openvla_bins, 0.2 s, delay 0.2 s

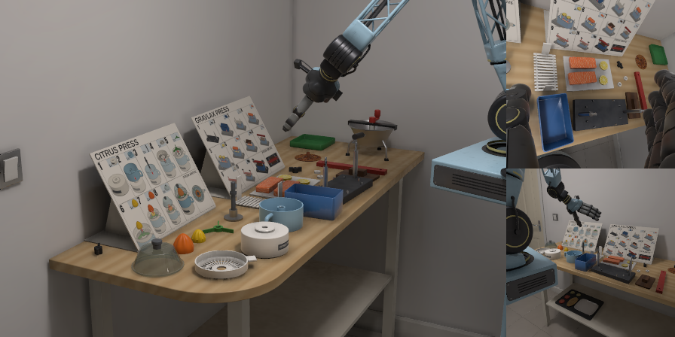R 157 -185 2305, -32 46 83, 56 -61 56, 152, tips 0 -92 176, 30 90 178, 0 90 178, -30 90 178. Base. Camera 813, 0 -96 -28

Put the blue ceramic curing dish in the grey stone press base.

131 140 129 126 128 128 249 128 134 128 128 122 128 128 122 128 128 122 128 128 128 128
